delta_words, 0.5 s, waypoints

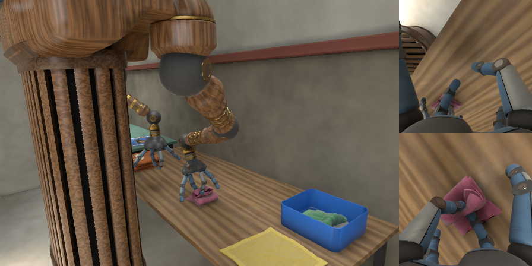R -16 606 1287, 24 91 -33, -54 41 74, 3, tips 0 -12 175, 116 0 177, 0 10 172, -115 0 177. L -265 511 1464, 0 100 0, -52 0 85, 44, tips 0 32 179, 146 0 157, 0 -32 179, -144 0 159. Base. Camera 649, -1 22 98, 100 4 0

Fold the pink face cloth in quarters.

R right 2 down 3 near 4 close 3t500511493i501500499m500485490r500500500 L right 1 up 1 open 1t500500500i500500500m500500500r498500498 B500500500
